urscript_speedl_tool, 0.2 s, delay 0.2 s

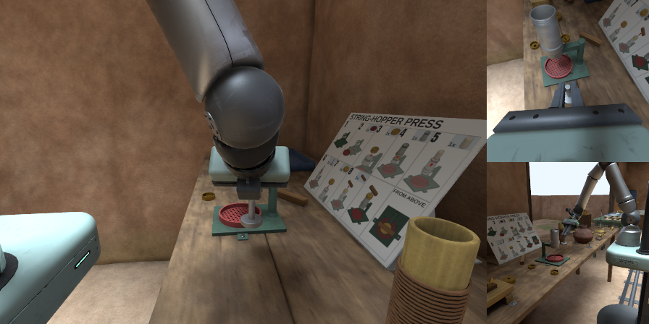R 15 154 388, 6 67 74, 100 0 -8, 11. Base. Camera 1052, 0 25 97, 100 1 0

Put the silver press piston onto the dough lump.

speedl(in_tool([0.215, -0.075, -0.052, 0.00, 0.00, 0.00]), a=5)
rq_move(255)
set_base([0.000, 0.000, 0.00])
